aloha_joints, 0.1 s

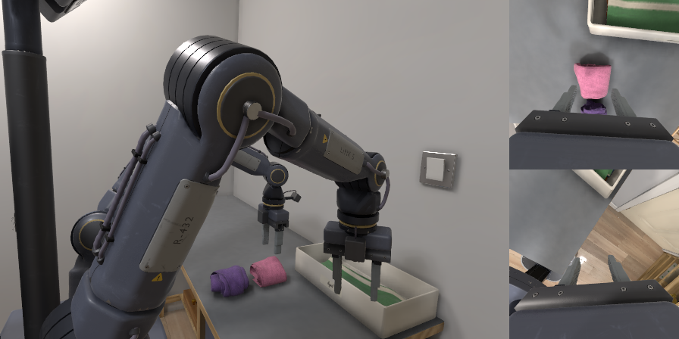R joints -10 21 -1 92 -22 67 -22, 482 -204 941, 8 0 -100, 64 -77 5, 52. L joints -11 36 -2 84 -21 65 18, 523 174 872, 0 1 -100, 0 -100 -1, 66. Torso joints 408. Base. Camera 79 -566 1231, 45 88 -14, 89 -45 4
[-0.186, 0.622, -0.040, 1.472, -0.365, 1.131, 0.322, 0.60, -0.180, 0.364, -0.013, 1.610, -0.388, 1.169, -0.386, 0.47, 0.408, 0.000, 0.000, 0.000]

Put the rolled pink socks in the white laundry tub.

[-0.182, 0.615, -0.038, 1.488, -0.364, 1.111, 0.322, 0.96, -0.180, 0.363, -0.013, 1.610, -0.388, 1.169, -0.386, 0.47, 0.408, 0.000, 0.000, 0.000]
